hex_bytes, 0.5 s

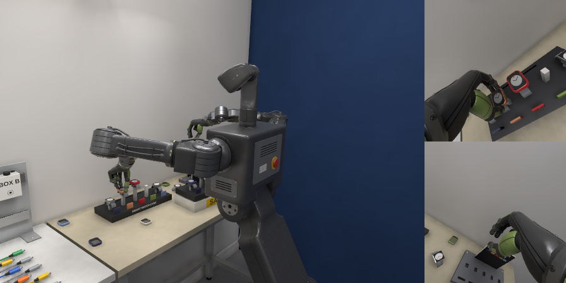R -92 370 1649, -30 93 22, -74 -37 56, 16, tips 15 31 125, 24 62 125, 6 62 125, -10 40 66, -22 39 59. L -389 544 1334, 1 100 0, 74 -1 -67, 38, tips 14 -19 124, 25 -72 125, 7 -73 126, -10 -43 56, -22 -42 51. Base. Camera 657, 1 23 97, 100 -3 0

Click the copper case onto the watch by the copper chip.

800800800800800800D518008008008008008008008008008008008008008008008017FF830800800800C12800800800800800800800800800800800800800800800800800800
